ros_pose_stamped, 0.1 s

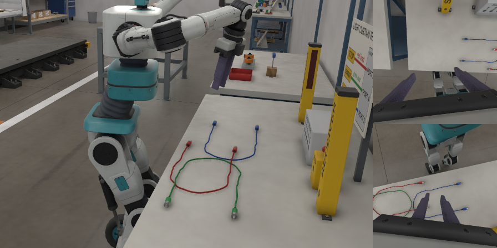R 367 -278 216, -18 12 -97, 53 85 1, 36. L 423 122 326, 0 0 -100, 0 -100 0, 128. Base. Camera 239 -1685 573, 1 94 -34, 100 0 5
right_pose: {position: {x: 0.3672, y: -0.2782, z: 0.2157}, orientation: {x: -0.272, y: -0.956, z: -0.035, w: 0.107}}
right_gripper: {position: 0.0363}
left_pose: {position: {x: 0.4230, y: 0.1222, z: 0.3265}, orientation: {x: 1.000, y: 0.000, z: 0.000, w: 0.001}}
left_gripper: {position: 0.1280}
base: {forward: 0.0000, left: 0.0000, turn_left: 0.000}

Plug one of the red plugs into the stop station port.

right_pose: {position: {x: 0.3785, y: -0.3174, z: 0.1894}, orientation: {x: -0.397, y: -0.904, z: -0.066, w: 0.148}}
right_gripper: {position: 0.0292}
left_pose: {position: {x: 0.4230, y: 0.1222, z: 0.3265}, orientation: {x: 1.000, y: 0.000, z: 0.000, w: 0.000}}
base: {forward: -0.0001, left: 0.0000, turn_left: 0.000}
